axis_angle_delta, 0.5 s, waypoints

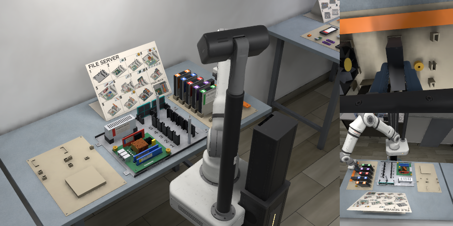R 421 -466 77, 0 0 -100, -99 12 0, 25. Base. Camera -610 945 1208, 57 -57 -59, -71 -70 -1

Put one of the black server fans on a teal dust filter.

position: 0.0 0.0 3.4; rotation: -0.95 0.01 -0.32 0.1; gripper: 2.1
base: 0.0 0.0 0.0
